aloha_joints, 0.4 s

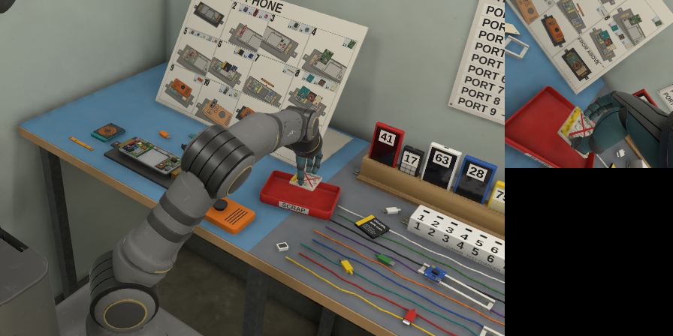R joints 41 29 46 91 -27 32 6, 594 -23 76, 2 -2 -100, 99 11 1, 41, tips 12 13 105, 18 65 106, 4 68 105. Torso joints 405. Base. Camera -364 -495 804, 69 45 -56, 58 -81 7
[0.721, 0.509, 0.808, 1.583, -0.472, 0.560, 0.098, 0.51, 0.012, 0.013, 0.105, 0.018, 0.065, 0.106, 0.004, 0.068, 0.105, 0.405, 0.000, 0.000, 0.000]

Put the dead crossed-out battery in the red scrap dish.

[0.733, 0.622, 0.792, 1.509, -0.486, 0.545, 0.004, 0.33, 0.013, 0.026, 0.103, 0.018, 0.056, 0.104, 0.004, 0.063, 0.104, 0.405, 0.000, 0.000, 0.000]
